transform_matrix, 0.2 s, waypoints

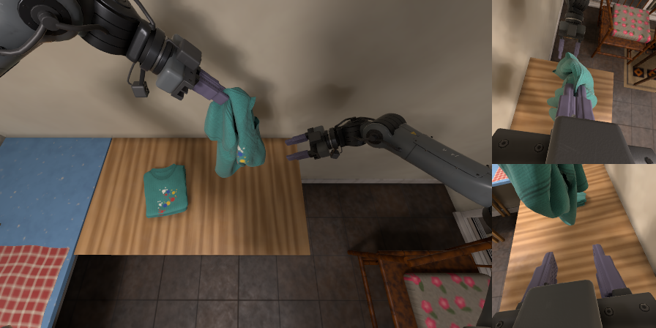R 540 -156 331, 0 85 -53, 100 0 0, 50. L 521 53 612, 0 -71 -71, -100 0 0, 4. Base. Head 0 66. Camera 220 0 926, 41 0 -91, 0 -100 0
right matrix: 0.000 1.000 0.002 0.540 0.527 -0.002 0.850 -0.156 0.850 0.001 -0.527 0.331; gripper: 0.050
left matrix: 0.002 -1.000 0.000 0.521 -0.708 -0.002 -0.707 0.053 0.707 0.001 -0.708 0.612; gripper: 0.004
base: 0.000 0.000 0.000
head: 0.000 1.150

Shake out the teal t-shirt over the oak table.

right matrix: 0.000 1.000 0.002 0.539 0.490 -0.002 0.872 -0.148 0.872 0.001 -0.490 0.336; gripper: 0.070
left matrix: 0.002 -1.000 0.000 0.521 -0.707 -0.001 -0.707 0.053 0.707 0.001 -0.707 0.612; gripper: 0.000
